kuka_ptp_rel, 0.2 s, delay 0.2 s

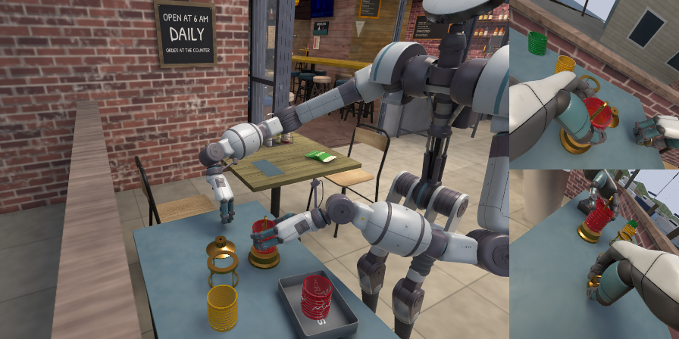R joints 52 47 -49 70 97 -68 -74, 701 -352 44, 1 1 -100, 21 98 2, 18, tips 21 38 153, 33 75 155, 9 77 154. L joints 28 18 -41 103 8 -47 95, 675 -109 114, 25 -80 -54, -93 -36 11, 72, tips 22 -10 153, 33 -102 155, 9 -103 154. Torso joints 560. Camera 1137 555 694, -49 -77 -41, -85 53 2

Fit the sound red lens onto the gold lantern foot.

R: GRIP(2.9)
L: PTP_REL {A1 -0.02, A2 0.04, A3 -0.12, A4 -0.25, A5 -0.45, A6 0.07, A7 -0.24}
L: GRIP(56.9)
